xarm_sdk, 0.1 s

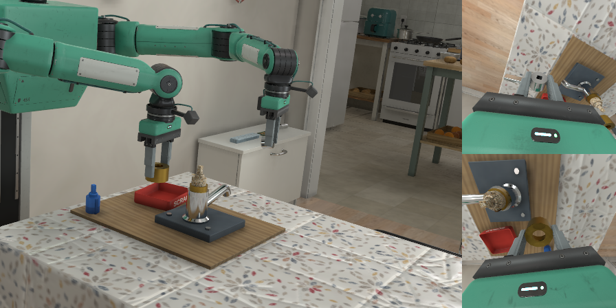R 650 -87 158, 0 0 -100, 18 -98 0, 54. L 738 254 201, 0 0 -100, 29 -96 0, 33. Base. Camera 1608 -1142 595, -56 79 -26, 79 60 10
right.set_servo_cartesian([649.6, -87.0, 158.0, -179.9, 0.2, 10.2])
right.set_gripper_position(414)
left.set_servo_cartesian([738.1, 254.3, 201.0, -179.7, 0.0, 16.7])
left.set_gripper_position(254)
base.move(0.0, 0.0, 0.0)

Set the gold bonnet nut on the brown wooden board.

right.set_servo_cartesian([635.6, -109.0, 113.1, -179.9, 0.2, 8.7])
right.set_gripper_position(337)
left.set_servo_cartesian([738.0, 254.5, 201.2, -179.7, 0.0, 16.7])
left.set_gripper_position(0)
